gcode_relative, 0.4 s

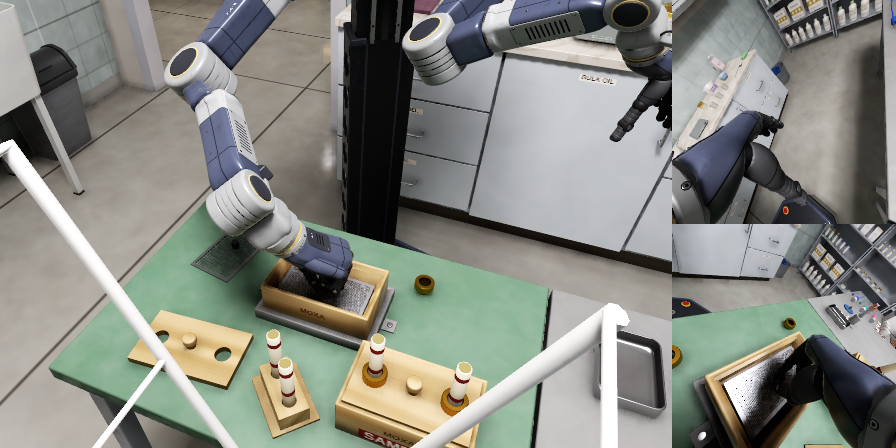R 531 -217 58, -7 -1 -100, 0 100 0, 2, tips 15 35 124, 16 59 125, 7 45 63, -10 42 57, -21 42 51. L 448 315 255, 4 -2 -100, 20 -98 3, 96, tips 15 12 123, 21 -106 124, 4 -106 125, -13 -107 122, -28 -104 102. Base. Camera 1086 -282 682, -74 11 -66, 14 99 1

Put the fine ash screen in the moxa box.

T1 G91 G1 X4.1 Y1.2 Z-6.8 A0.3 B-1.9 C0.1 S0.0
